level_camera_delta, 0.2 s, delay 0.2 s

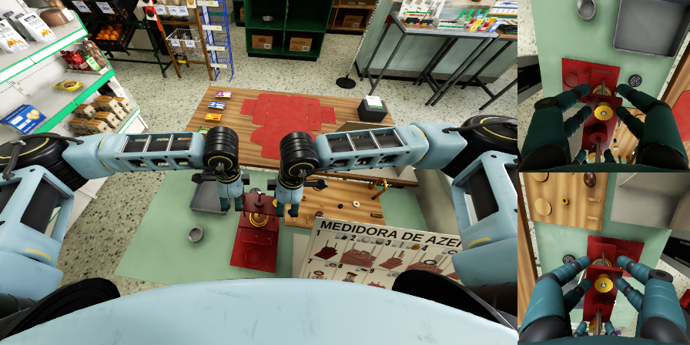R 74 476 205, 0 100 0, 0 0 -100, 35, tips 18 -25 131, 19 25 131, -19 25 131, -19 -26 131. L -72 476 222, 0 100 0, 0 0 100, 35, tips 19 25 131, 19 -26 131, -19 -25 131, -19 26 131. Base. Camera 730, 0 84 55, 100 0 0

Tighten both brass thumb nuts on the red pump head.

R493500516501392500501t500500500i500500500m500500500r500500500 L508500485500392500501t500500500i500500500m500500500r500500500 B500500500
